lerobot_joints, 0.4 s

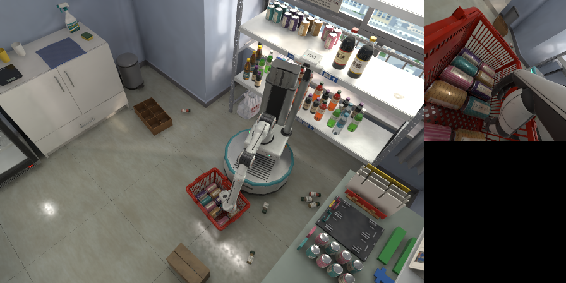R joints 1 88 64 -44 76 118, 513 -86 157, -21 17 -96, -64 -77 1, 64, tips 21 24 177, 34 110 178, 9 109 178, -14 57 94, -30 56 85. Torso joints 201. Base. Camera 1420 226 2333, -53 -26 -81, -45 89 1
{"j1.pos": 1.4, "j2.pos": 88.5, "j3.pos": 64.3, "j4.pos": -43.6, "j5.pos": 76.2, "j6.pos": 118.1, "grip.pos": 47, "thumb_x.pos": 21.4, "thumb_y.pos": 23.8, "thumb_z.pos": 176.6, "index_x.pos": 33.8, "index_y.pos": 109.5, "index_z.pos": 177.7, "middle_x.pos": 9.0, "middle_y.pos": 109.5, "middle_z.pos": 177.9, "ring_x.pos": -13.9, "ring_y.pos": 57.1, "ring_z.pos": 93.6, "little_x.pos": -30.3, "little_y.pos": 55.7, "little_z.pos": 85.0, "t1.pos": 200.7, "forward.pos": 0.0, "left.pos": 0.0, "turn_left.pos": 0.0}

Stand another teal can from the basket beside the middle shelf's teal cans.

{"j1.pos": 1.5, "j2.pos": 89.8, "j3.pos": 63.1, "j4.pos": -43.4, "j5.pos": 75.2, "j6.pos": 118.6, "grip.pos": 47, "thumb_x.pos": 21.5, "thumb_y.pos": 24.1, "thumb_z.pos": 176.6, "index_x.pos": 33.8, "index_y.pos": 109.6, "index_z.pos": 177.6, "middle_x.pos": 9.0, "middle_y.pos": 109.0, "middle_z.pos": 177.9, "ring_x.pos": -13.9, "ring_y.pos": 57.2, "ring_z.pos": 93.4, "little_x.pos": -29.9, "little_y.pos": 55.8, "little_z.pos": 85.1, "t1.pos": 200.5, "forward.pos": 0.0, "left.pos": 0.0, "turn_left.pos": 0.0}
